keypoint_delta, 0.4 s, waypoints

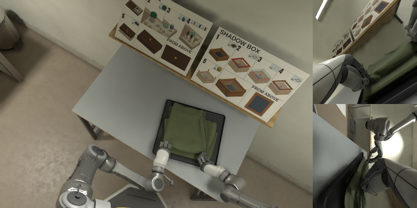R 377 1458 222, -8 59 80, -99 -17 3, 0, tips 18 49 132, 18 62 136, 5 57 134, -11 54 131. L 170 1460 275, 16 75 64, -19 66 -73, 0, tips 18 -49 132, 25 -62 136, 7 -60 135, -11 -55 131. Base. Camera 2322, 7 94 34, 100 -8 0

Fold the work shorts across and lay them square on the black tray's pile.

R499503493499500500499500500t503525487i503478491m500494497r500501500 L499503493499500500499500500t503475487i497520491m499510495r500501500 B500500500
